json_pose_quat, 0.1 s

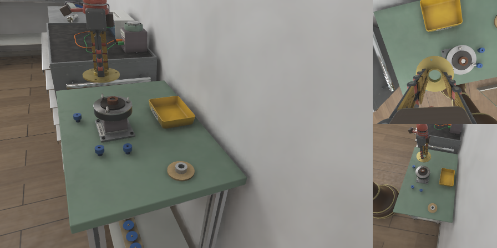R 595 346 172, 0 -1 -100, 4 -100 1, 44. Camera 662 -508 507, 22 81 -54, 97 -21 9
{"arm": {"position": [0.595, 0.346, 0.172], "rotation": [0.003, 1.000, 0.018, -0.001], "gripper": 0.044}}

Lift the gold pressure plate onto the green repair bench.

{"arm": {"position": [0.582, 0.384, 0.151], "rotation": [-0.001, 1.000, 0.018, -0.001], "gripper": 0.035}}
